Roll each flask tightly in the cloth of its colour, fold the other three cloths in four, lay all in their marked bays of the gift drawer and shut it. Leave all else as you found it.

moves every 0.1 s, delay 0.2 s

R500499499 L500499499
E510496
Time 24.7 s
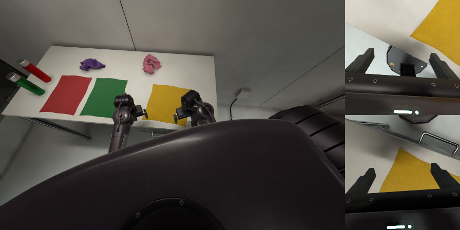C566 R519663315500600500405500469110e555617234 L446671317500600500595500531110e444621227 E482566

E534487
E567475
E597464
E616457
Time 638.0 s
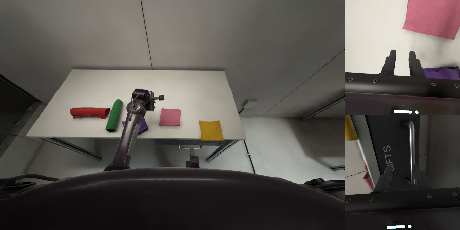C558 R532707304501547588499588453042e576619223 L469659369512590542499542409025e450621257 E500558

R500510499501500500500
R500504499 L500499499
hold
hold
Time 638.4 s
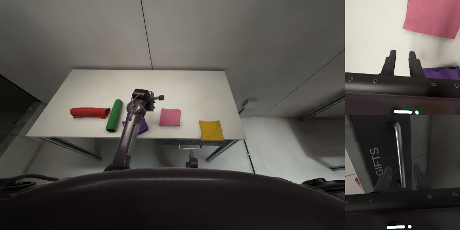C558 R532713304501545589500589455042e571621224 L469659369512590542499542409025e450621256 E500558

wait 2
R500500500
hold
R499500500
hold
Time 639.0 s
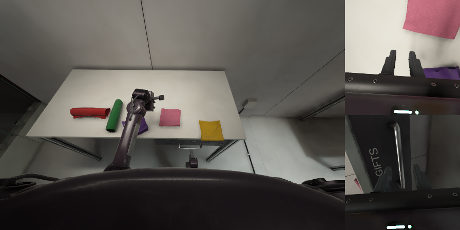C558 R532713304501545589500589455042e571621224 L469659369512590542499542409025e450621257 E500558

hold
hold
R500500501
R500501503
R500502506
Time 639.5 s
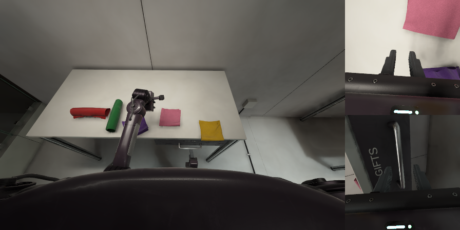C558 R532713305501545589500589455042e570621225 L469659369512590542499542409025e450621257 E500558

R500503508
R500505511
R501506514
R500506515
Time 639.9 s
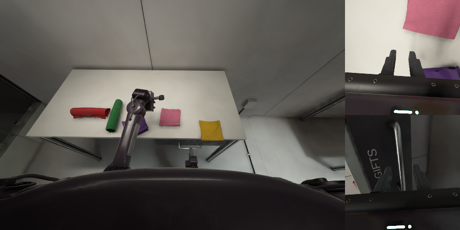C558 R532715309501545589500589455042e568622227 L469659369512590542499542409025e450621257 E500558

R500506514
R500504512
R500503509
R500503506
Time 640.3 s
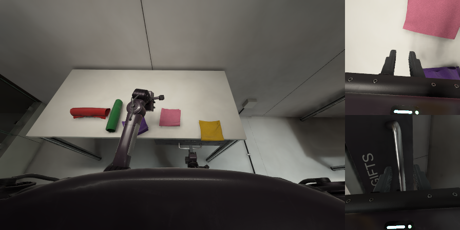C558 R533718315501545589500589455042e564623232 L469659369512590542499542409025e450621256 E500558

R500502503
hold
hold
hold
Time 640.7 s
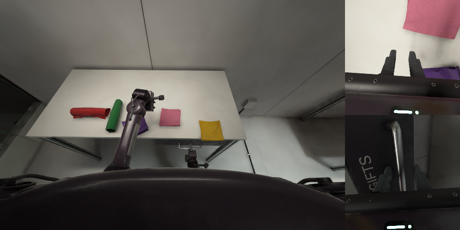C558 R533719317501545589500589455042e563623233 L469659369512590542499542409025e450621256 E500558

R500499499500500500493
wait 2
R500499499500500500493
R500499499500500500493
R500500499500500500493
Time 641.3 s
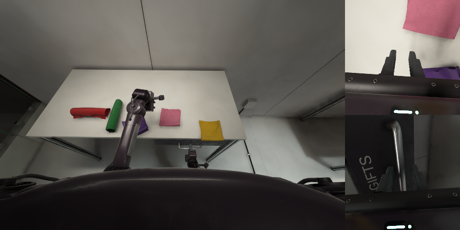C558 R533718317501545589500589455031e563623233 L469659369512590542499542409025e450621256 E500558

R500500500500500500493
R500499500500500500493
R500499499500500500493
R500499499500500500494
